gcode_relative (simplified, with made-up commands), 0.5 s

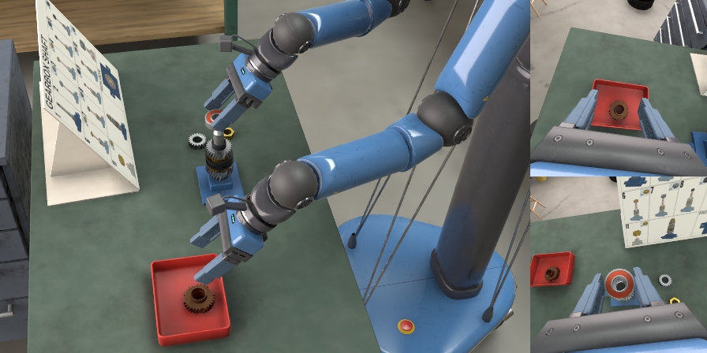R 588 61 204, 67 6 -74, 8 -100 0, 49. L 663 371 157, 67 -4 -74, -6 -100 0, 68. Base. Camera 740 1129 1155, -16 -67 -72, -98 21 3

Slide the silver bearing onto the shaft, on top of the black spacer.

T1 G91 G1 X-2.3 Y-0.9 Z-9.7 A0.0 B0.0 C0.0 S39.2
